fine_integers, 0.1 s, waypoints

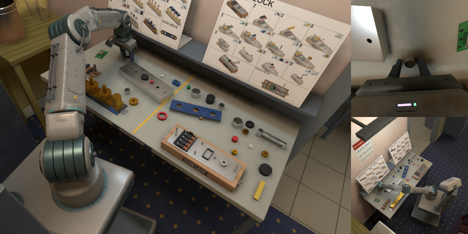R 737 187 20, 17 -5 -98, 24 97 0, 43. Base. Camera -171 -319 745, 65 15 -75, 34 -94 11
73680,18714,1963,3568,29471,-380,4321,0,0,0

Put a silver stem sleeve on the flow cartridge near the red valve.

73680,18706,1990,3565,29468,-381,321,-3,2,5
